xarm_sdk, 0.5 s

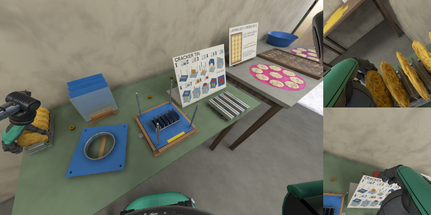R 509 -131 553, 0 0 -100, 100 0 0, 96, tips 15 -12 123, 21 106 124, 4 106 125, -13 107 122, -28 104 102. L 428 526 61, 0 0 -100, 47 -88 0, 91, tips 14 11 123, 21 -100 124, 4 -90 125, -12 -88 122, -27 -86 110. Base. Head -7 42. Camera 123 -10 545, 67 -9 -74, -12 -99 1
right.set_servo_cartesian([509.2, -131.3, 552.6, 179.9, -0.1, 90.1])
right.set_gripper_position(850)
right.move_thumb(14.9, -12.0, 123.1)
right.move_index(21.1, 105.6, 124.2)
right.move_middle(3.9, 106.3, 125.3)
right.move_ring(-12.6, 106.7, 121.6)
right.move_little(-28.1, 104.4, 102.2)
left.set_servo_cartesian([428.4, 526.1, 60.6, 179.9, -0.2, 28.3])
left.set_gripper_position(810)
left.move_thumb(14.3, 11.3, 123.2)
left.move_index(21.0, -99.8, 124.4)
left.move_middle(4.1, -90.4, 125.4)
left.move_ring(-12.4, -87.5, 121.6)
left.move_little(-26.6, -86.4, 109.9)
base.move(0.0, 0.0, 0.0)
head.move(-7.0, 42.2)

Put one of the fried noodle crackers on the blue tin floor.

right.set_servo_cartesian([509.3, -131.2, 552.6, 179.9, -0.1, 90.1])
left.set_servo_cartesian([428.5, 526.4, 85.9, 180.0, -0.2, 28.3])
left.set_gripper_position(676)
left.move_thumb(15.6, -0.5, 126.5)
left.move_index(20.3, -85.1, 126.1)
left.move_middle(4.0, -90.1, 125.4)
left.move_ring(-12.5, -87.2, 121.6)
left.move_little(-27.6, -90.3, 108.9)
base.move(0.1, 0.3, 0.0)
head.move(-7.0, 42.1)
